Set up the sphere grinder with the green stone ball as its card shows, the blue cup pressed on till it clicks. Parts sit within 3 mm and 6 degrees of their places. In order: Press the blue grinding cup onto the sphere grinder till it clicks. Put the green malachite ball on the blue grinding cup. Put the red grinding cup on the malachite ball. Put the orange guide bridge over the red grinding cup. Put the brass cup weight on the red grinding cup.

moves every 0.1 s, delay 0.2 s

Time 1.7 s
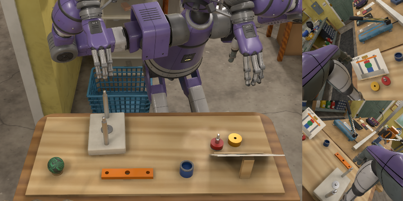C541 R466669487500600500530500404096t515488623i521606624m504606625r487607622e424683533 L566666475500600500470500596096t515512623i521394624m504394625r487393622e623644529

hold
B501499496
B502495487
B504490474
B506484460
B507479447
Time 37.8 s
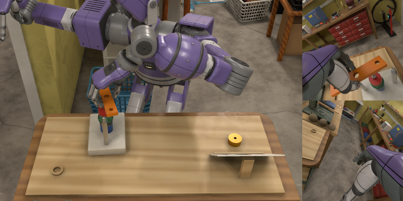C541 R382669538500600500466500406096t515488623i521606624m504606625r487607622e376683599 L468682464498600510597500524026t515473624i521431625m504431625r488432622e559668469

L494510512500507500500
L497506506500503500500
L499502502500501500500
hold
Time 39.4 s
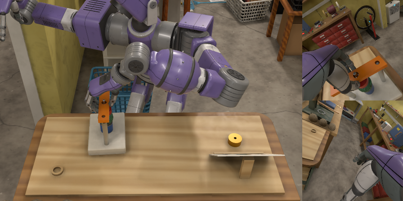C541 R382669538500600500466500406096t515488623i521606624m504606625r487607622e376683599 L465696472499599512600500504026t515473624i521431625m504431625r488432622e558677467

L500504500
hold
hold
Lt500481494i500512497m500505499r500505499
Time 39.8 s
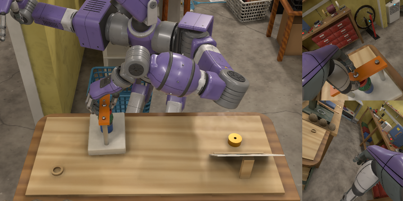C541 R382669538500600500466500406096t515488623i521606624m504606625r487607622e376683599 L465698472499599512600501504026t515473624i520431625m504431625r488432622e559678467

L500500500t500494498i500504499m500502499r500502500
Lt500501500i500499500m500499500r500499500
L500499500t500501500i500499500r500498500
L500498500t500501500i500498500m500498500r500498500
L500496500i500499500m500499500
L501487500t500503500i500496500m500496500r500496500e500490501
L503476500t500511500i500490500m500490500r500489499
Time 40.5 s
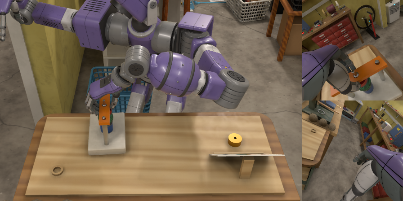C541 R382669538500600500466500406096t515488623i521606624m504606625r487607622e376683599 L465698472499599512600500504031t515475624i521429625m504429625r488430622e558678467

L514467499t500513500i500489500m500489500r500488499
L528465498500501500500i500494500m500493500
L543475497499502500500i500498500r500497500
L552489497499503500500
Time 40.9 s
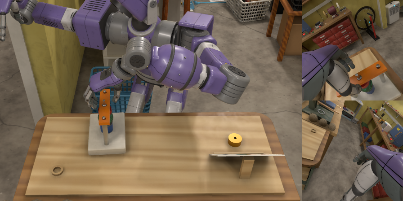C541 R381669538500600500466500406096t515488623i521606624m504606625r487607622e376683600 L467690472499599512600501504049t515484624i521420625m504420625r488420622e559673468

L556501497499503500500e546508517
L557508497499504500500
L557513497498504499500
L556516496498505499500
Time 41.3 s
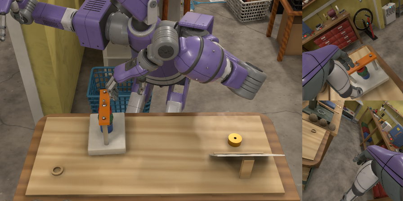C541 R382669538500600500466500406096t515488623i521606624m504606625r487607622e376683600 L487683470499599510600501500055t515489624i521418625m504418625r488417622e574674473

L554518496498505499500
L553520497499504500500
L552521497498504500500
L552522497498505499500
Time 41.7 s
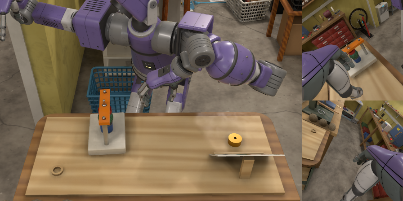C541 R382669538500600500466500406096t515488623i521606624m504606625r487607622e376683599 L510689469499600507600501494056t515489624i521418625m504418625r488417622e592681484

L551524497498505499500
L551524497498504499500
L552526497498504500500
L551526497498504500500
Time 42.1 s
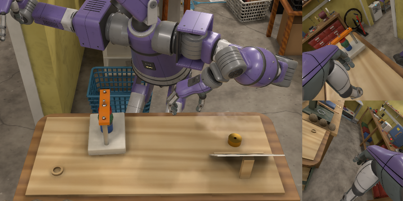C541 R382669538500600500466500406096t515488623i521606624m504606625r487607622e376683599 L531699468500600505599501488056t515489624i521418625m504418625r488417622e606684500

L551528496498504500500
L549527497499504499500e511497528
L543526498499504499500e507500521
L537523497499503499500
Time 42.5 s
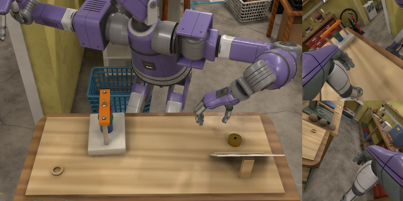C541 R382669538500600500466500406096t515488623i521606624m504606625r487607622e376683599 L552709467499600502598501482056t515489624i521418625m504418625r488417622e615683516

L528519498499502499500
L520515499
L510509499
hold
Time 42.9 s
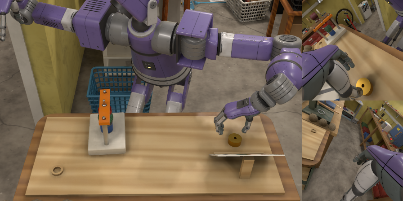C541 R382669538500600500466500406096t515488623i521606624m504606625r487607622e376683599 L568719466500600501598500478056t515489624i521418625m504418625r488417622e617682524

hold
hold
L499510500t500497500i500501500r500503500
L499520500t500491500i500504500m500502500r500505500
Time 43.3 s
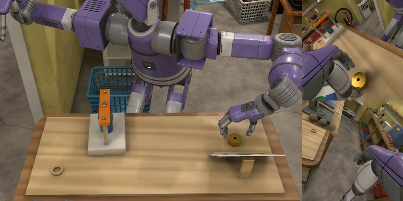C541 R382669538500600500466500406096t515488623i521606624m504606625r487607622e376683599 L571721466500600500598500478056t515489624i521418625m504418625r488417622e617682525

L500522500t500497500i500502500r500502500
L500518500t500498500i500504500m500504500r500503500
L500510501t500495500m500501500
Lt501485498i500508499m500503499
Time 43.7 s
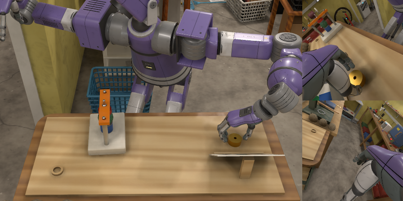C541 R382669538500600500466500406096t515488623i521606624m504606625r487607622e376683599 L570727466500600500598500478048t515483624i521421625m504419625r488421622e617682525

L500500500t499500500i501500500m500500501
Lt500495499i500503500m500502500r500505500
Lt501487497i500509499m500505499
Lt502477494i499514497m500509498r500505500
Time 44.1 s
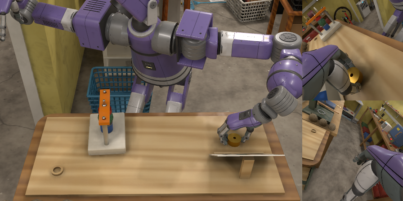C541 R382669538500600500466500406096t515488623i521606624m504606625r487607622e376683599 L571730466500600500598500478040t516478624i521425625m504422625r488423622e617682526

hold
Lt501478494i500515497m500507499r500503500
hold
hold
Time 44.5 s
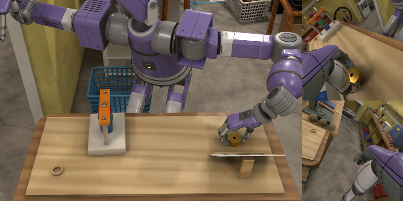C541 R382669538500600500466500406096t515488623i521606624m504606625r487607622e376683599 L571730466500600500598500478036t516476623i521426625m504425624r488428622e617682525

L500499500
hold
L500498500
hold
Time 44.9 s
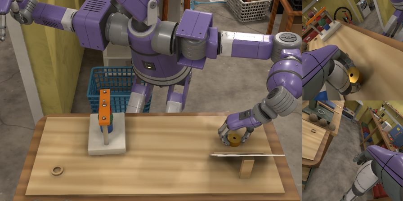C541 R382669538500600500466500406096t515488623i521606624m504606625r487607622e376683599 L571730466500600500598500478035t515477623i522427625m504425625r488430622e617682525

L500497500
L499495500
L493488501
L484481501t503478494
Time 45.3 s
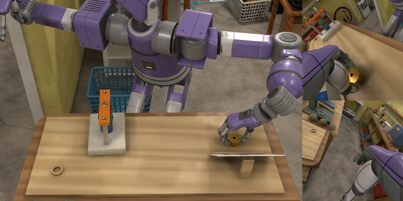C541 R382669538500600500466500406096t515488623i521606624m504606625r487607622e376683599 L571729466500600500598500478035t515476623i522426625m504425625r488430622e617682525

L469475503500498500500
L456472504500497500500
L449471505500496500500
L447473504500496501500
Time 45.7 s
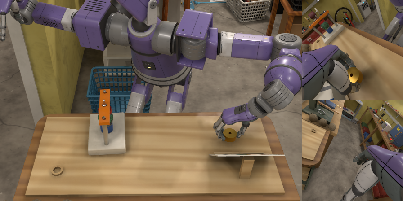C541 R382669538500600500466500406096t515488623i521606624m504606625r487607622e376683599 L564723466500600500598500479035t515476624i522426625m504425625r488430622e617682523

L445474505500495501500
L446475504500495501500
L445474505500495501500
L445475505500495501500e475500457
